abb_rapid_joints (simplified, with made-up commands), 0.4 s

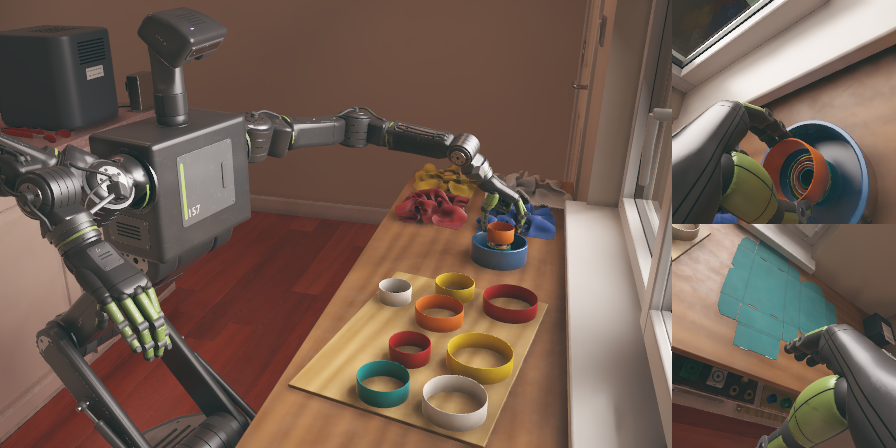R joints 39 136 -42 134 110 -35 14, 300 -410 236, 0 0 -100, 100 0 0, 96, tips 15 -12 123, 21 106 124, 4 106 125, -13 107 122, -28 104 102. L joints 71 72 -75 73 65 -55 37, 543 569 88, 0 -1 -100, -87 -49 0, 60, tips 15 -9 125, 24 -84 126, 6 -84 126, -10 -43 56, -22 -42 51. Torso joints 319. Base. Camera 949 -957 728, -46 80 -38, 87 50 -1
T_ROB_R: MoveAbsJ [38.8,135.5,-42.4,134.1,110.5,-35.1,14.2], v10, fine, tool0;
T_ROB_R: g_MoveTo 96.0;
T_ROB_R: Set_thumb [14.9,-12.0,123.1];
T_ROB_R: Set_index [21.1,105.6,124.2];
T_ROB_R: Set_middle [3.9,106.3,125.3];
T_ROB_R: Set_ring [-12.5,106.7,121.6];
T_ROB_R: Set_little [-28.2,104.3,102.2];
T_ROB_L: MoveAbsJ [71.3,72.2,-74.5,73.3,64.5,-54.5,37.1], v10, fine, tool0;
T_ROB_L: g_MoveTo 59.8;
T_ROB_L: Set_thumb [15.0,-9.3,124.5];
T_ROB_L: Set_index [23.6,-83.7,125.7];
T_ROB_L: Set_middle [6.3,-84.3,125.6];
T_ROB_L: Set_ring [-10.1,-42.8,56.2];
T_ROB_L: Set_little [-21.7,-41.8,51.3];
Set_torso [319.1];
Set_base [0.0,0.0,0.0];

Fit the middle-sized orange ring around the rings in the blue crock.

T_ROB_L: MoveAbsJ [70.5,71.8,-74.8,73.3,63.5,-53.8,38.0], v20, fine, tool0;
T_ROB_L: g_MoveTo 44.8;
T_ROB_L: Set_thumb [15.1,-20.3,123.8];
T_ROB_L: Set_index [23.6,-77.6,125.5];
T_ROB_L: Set_middle [6.2,-78.2,124.1];
T_ROB_L: Set_ring [-10.5,-42.3,55.7];
T_ROB_L: Set_little [-21.3,-41.8,51.3];
Set_base [-0.1,0.0,0.0];
